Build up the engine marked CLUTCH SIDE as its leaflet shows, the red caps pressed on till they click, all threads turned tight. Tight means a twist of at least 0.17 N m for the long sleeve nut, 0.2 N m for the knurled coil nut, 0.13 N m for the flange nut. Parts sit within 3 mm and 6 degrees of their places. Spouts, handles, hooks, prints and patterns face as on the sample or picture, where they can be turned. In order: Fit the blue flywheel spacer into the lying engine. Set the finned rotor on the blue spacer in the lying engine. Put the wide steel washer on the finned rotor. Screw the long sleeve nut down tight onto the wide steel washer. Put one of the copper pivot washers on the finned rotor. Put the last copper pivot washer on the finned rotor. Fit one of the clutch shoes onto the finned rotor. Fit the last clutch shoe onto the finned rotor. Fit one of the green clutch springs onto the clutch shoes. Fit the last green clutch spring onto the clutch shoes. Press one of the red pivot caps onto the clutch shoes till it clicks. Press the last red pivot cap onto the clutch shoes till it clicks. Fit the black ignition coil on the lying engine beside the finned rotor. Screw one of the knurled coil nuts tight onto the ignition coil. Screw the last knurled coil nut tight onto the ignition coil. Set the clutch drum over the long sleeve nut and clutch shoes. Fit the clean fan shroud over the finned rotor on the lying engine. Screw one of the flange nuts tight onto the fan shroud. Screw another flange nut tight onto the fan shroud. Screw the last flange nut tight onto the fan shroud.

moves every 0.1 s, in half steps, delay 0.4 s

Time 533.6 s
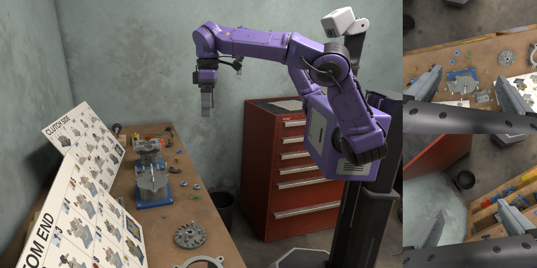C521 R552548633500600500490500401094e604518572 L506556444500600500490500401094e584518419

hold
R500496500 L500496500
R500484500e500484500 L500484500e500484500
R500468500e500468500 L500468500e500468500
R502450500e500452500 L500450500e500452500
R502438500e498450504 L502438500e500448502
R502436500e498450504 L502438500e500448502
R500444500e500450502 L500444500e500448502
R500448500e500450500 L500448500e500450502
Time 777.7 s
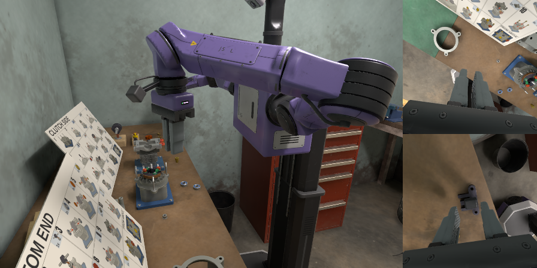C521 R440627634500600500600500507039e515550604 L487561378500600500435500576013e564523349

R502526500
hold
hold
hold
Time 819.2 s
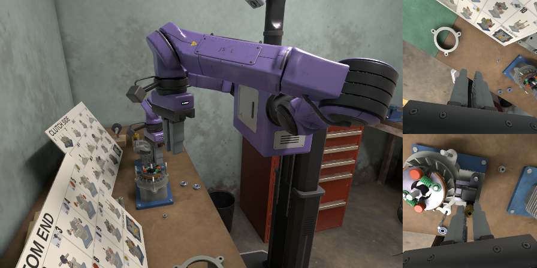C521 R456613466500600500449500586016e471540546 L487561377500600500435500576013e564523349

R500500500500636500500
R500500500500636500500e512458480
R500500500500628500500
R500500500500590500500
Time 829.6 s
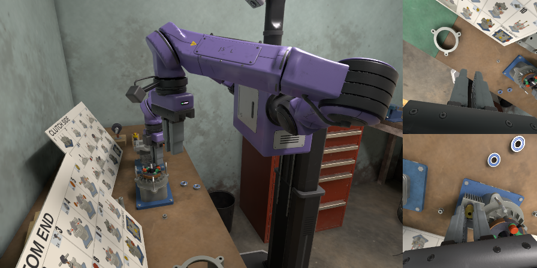C521 R456613466500600500561500421016e482511531 L487561377500600500435500576013e564523349

R500498502500628500500
R500498502500630500500e539474451
R500498502500628500500
R500498502502626500500
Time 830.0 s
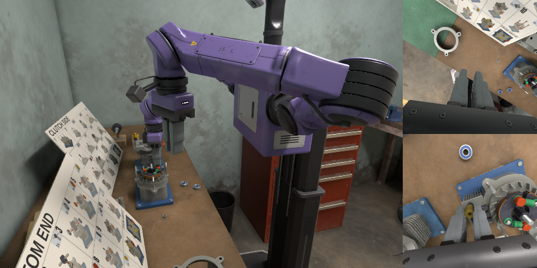C521 R456613466500600500499500400016e486506525 L487561377500600500435500576013e564523349

R502498502502626500500e539484451
R500498502502622500500
R500498500500586502500
hold
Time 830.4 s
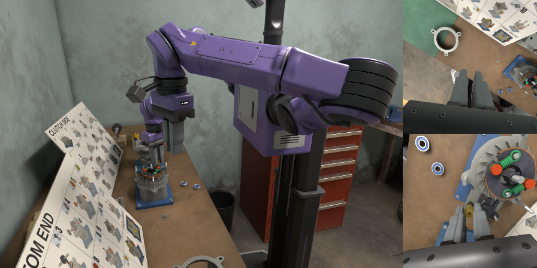C521 R456613466500600500423500437017e494501514 L487561377500600500435500576013e564523349

hold
R500498500500502500500
hold
hold
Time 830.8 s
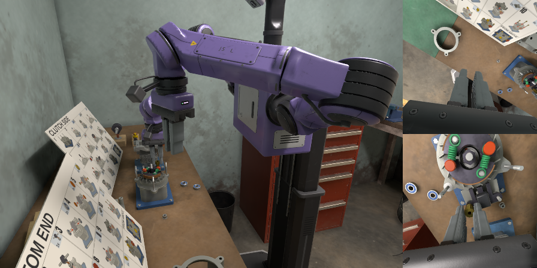C521 R456613466500600500400500493017e499499509 L487561377500600500435500576013e564523349

R500498500500500500510
hold
hold
hold
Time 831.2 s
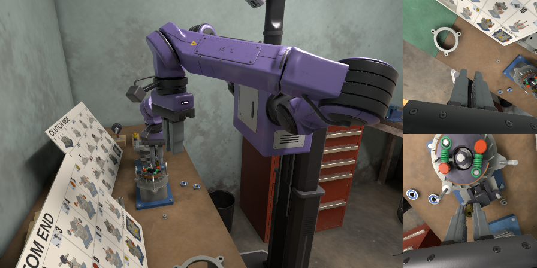C521 R456613466500600500400500498016e499499508 L487561378500600500435500576013e564523348

R500502502500492500500
R500502502500454500500
R502500500500410500500
R502500500500380500500e461512551
R500500500500370500500
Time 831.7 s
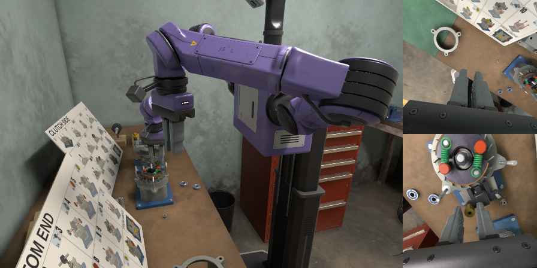C521 R456613466500600500400500497026e499499508 L487561377500600500435500576013e564523348

R500500502500368498500
R500500500500368498500
R500500500500368500500e460528553
R500500500500366500500
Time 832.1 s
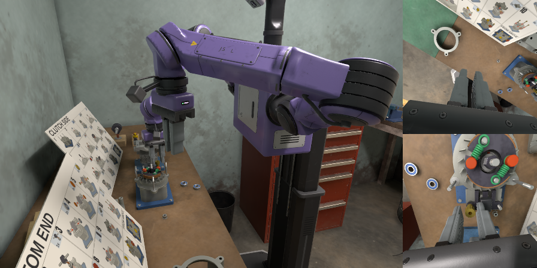C521 R456613466500600500420500439026e494501515 L487561377500600500435500576013e564523348

R500500500500366500500
R500500500500368500500e463540548
R500500500500368500500
R500500500500368500500
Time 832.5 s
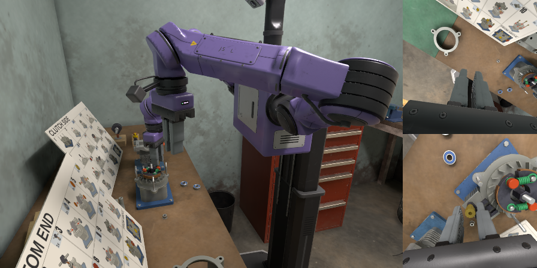C521 R456613466500600500490500401026e487505524 L487561377500600500435500576013e564523348

R500500502500368500500e471544541
R500500500500368500500
R500500500500368500500e474550535
R500500500500368500500
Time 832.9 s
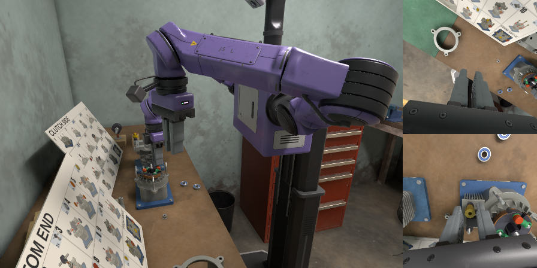C521 R456613466500600500557500418026e482510531 L487561378500600500435500576013e564523348

R500500500500368500500
R500500500500374500500e484544525
R502500500500412500500
R500500502500456500500
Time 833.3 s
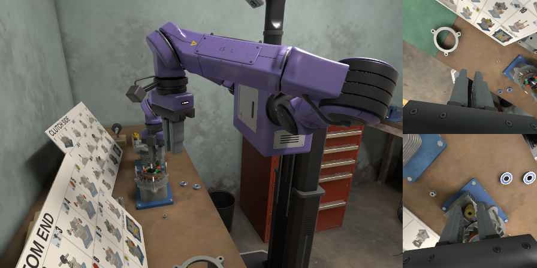C521 R456613466500600500600500495026e476520539 L487561378500600500435500576013e564523348

hold
hold
hold
R500500500500500500474
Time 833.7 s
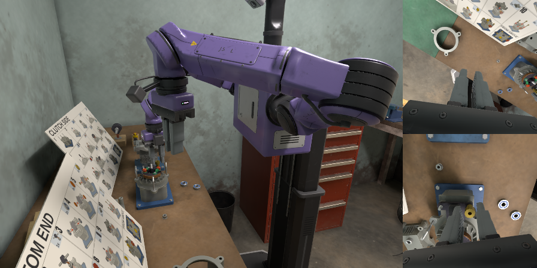C521 R456613466500600500586500551026e474526542 L487561378500600500435500576013e564523349

hold
R502500500
hold
hold
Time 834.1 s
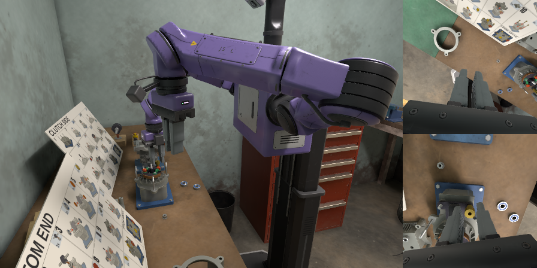C521 R456613466500600500585500552021e474526542 L487561377500600500435500576013e564523349

hold
R502500500500546500500
R502500500500590500500e510470484
R502500500500626500500
R500500500500634500500e518458473
R500500500500634500500
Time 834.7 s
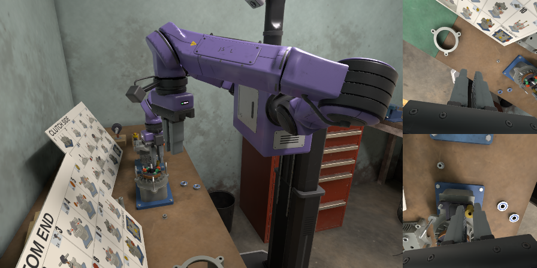C521 R456613466500600500588500548017e474526542 L487561378500600500435500576013e564523349

R500500502500634500500
R500500502500634500500e524456464
R500498500500634500500
R500498500500634500500
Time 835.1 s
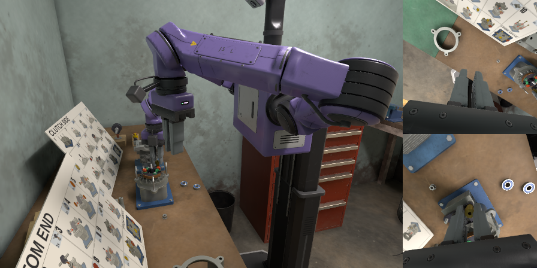C521 R456613466500600500598500482017e477520538 L487561377500600500435500576013e564523348

R498498500500634500500e531460458
R498498502500636500500
R498498502502634502500
R500498502502634502500e539468451
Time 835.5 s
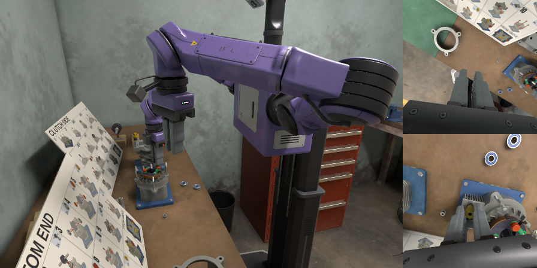C521 R457613466500600500547500411017e482510530 L487561378500600500435500576013e564523349

R500498502502634500500
R502498502500636500500
R500498502500634500500
R500498502500634500500e542482447
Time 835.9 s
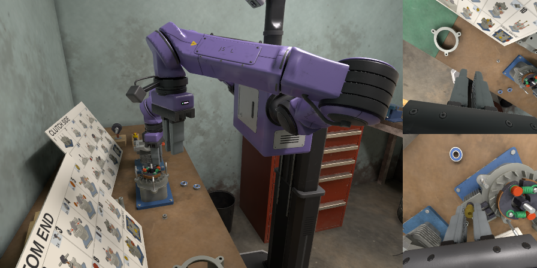C521 R456613466500600500467500405017e488504522 L487561377500600500435500576013e564523349

R500498502500626500500
R500498500500590500500
hold
R500500500
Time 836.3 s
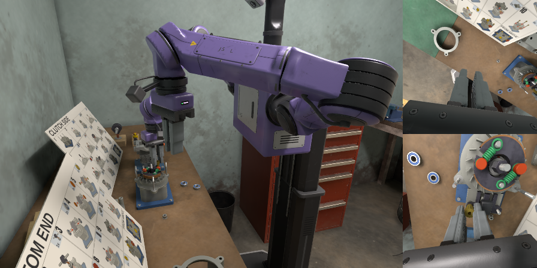C521 R456613466500600500409500459017e496500513 L487561377500600500435500576013e564523349

hold
hold
hold
hold
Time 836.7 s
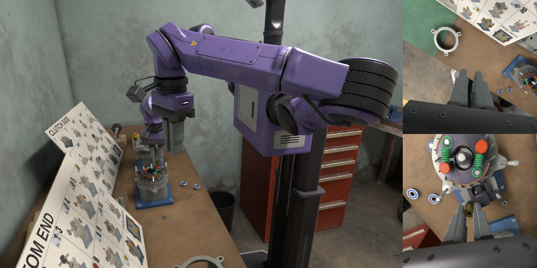C521 R456613466500600500400500498016e499499508 L487561377500600500435500576013e564523349

hold
hold
hold
R500502500500500500510
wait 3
R500500500500476500500
R500498500500432500500e478504528
R500498500500394500500
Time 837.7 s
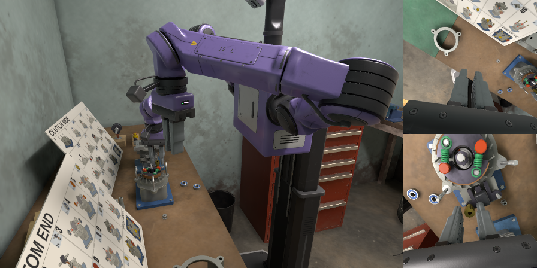C521 R456613466500600500400500498026e499499508 L487561378500600500435500576013e564523349

R500500502500372500500e460514553
R500502502500368500500
R500500502500368500500e458524555
R500498500500368500500
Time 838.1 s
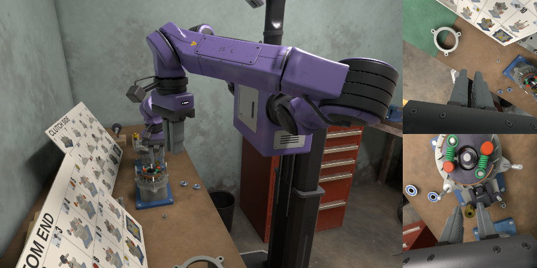C521 R456613466500600500403500475026e496500512 L487561377500600500435500576013e564523348

R500500500500368500500
R500500500500368500500e461536551
R500500500500368500500
R500500500500368500500
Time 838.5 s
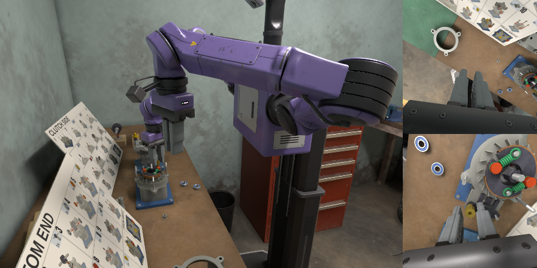C521 R456613466500600500451500413026e489504521 L487561378500600500435500576013e564523349

R500500500500368500500e468542544
R500500500500366500500
R500500500500368500500
R500500502500368500500e476546536
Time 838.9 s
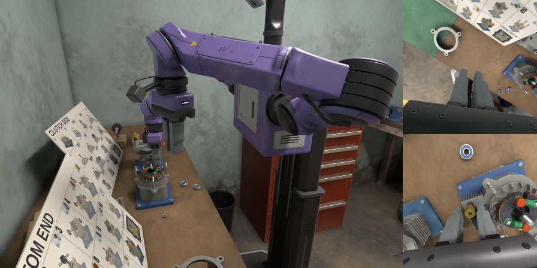C521 R456613466500600500530500405026e483510530 L487561377500600500435500576013e564523348

R500500500500368500500
R500500500500366500500e479550530
R500500500500366500500
R500500500500392500500
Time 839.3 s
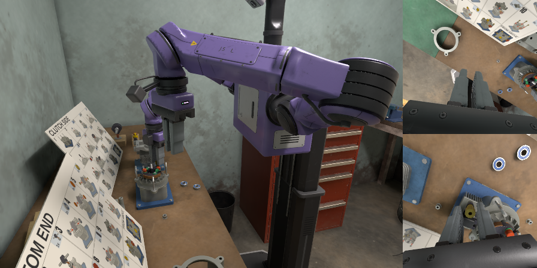C521 R456613466500600500585500447026e479516535 L487561378500600500435500576013e564523348

R500500500500436500500
hold
hold
R500500500500500500500
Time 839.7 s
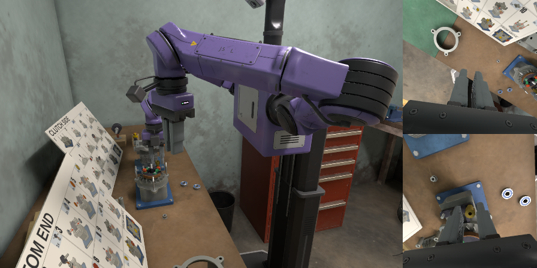C521 R456613466500600500594500535026e475525541 L487561378500600500435500576013e564523349

R500500500500500500474
hold
hold
hold
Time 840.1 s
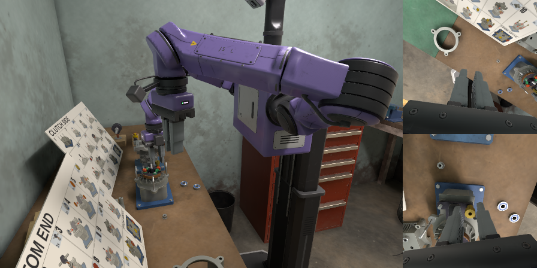C521 R456613466500600500585500552026e474526542 L487561377500600500435500576013e564523349

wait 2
R500500500500546500500e503490496
R500500500500592500500
R500500500500626500500e515460479
R500500500500632500500
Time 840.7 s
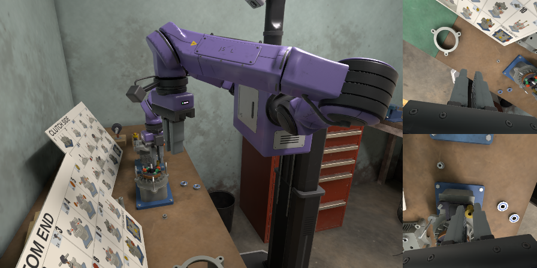C521 R456613466500600500585500552016e474526542 L487561378500600500435500576013e564523349

R500500500500634500500e520456472
R500500500500634500500
R500500502500636500500e523456466
R500498502500634500500
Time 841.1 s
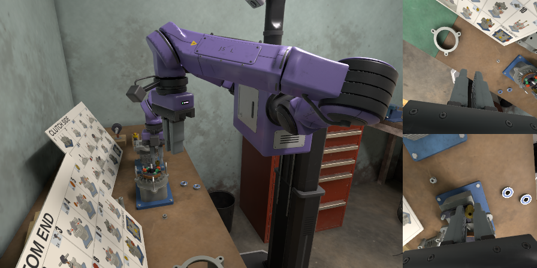C521 R456613466500600500600500502017e476522539 L487561378500600500435500576013e564523349

R500498502500634500500e529458461
R498498500500634500500
R498498500500634500500e534462456
R498498502502634500500
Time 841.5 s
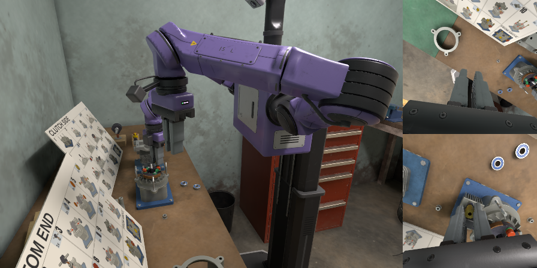C521 R456613466500600500563500422016e480512532 L487561378500600500435500576013e564523349

R500498502502634500500e539468451
R500498502502634502500
R500498502502636502500e541474451
R500498502500634500500
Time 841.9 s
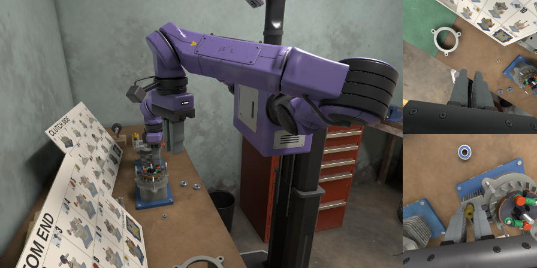C521 R456613466501600500486500401016e486506524 L487561377500600500435500576013e564523349

R500500502500634500500
R500500500500626500500
R500500500500590500500
hold
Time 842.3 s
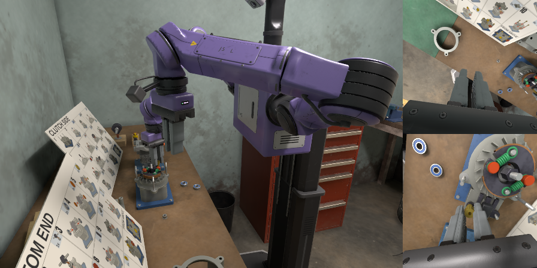C521 R456613466500600500425500434017e492502517 L487561377500600500435500576013e564523349

hold
R500498500500502500500
hold
hold
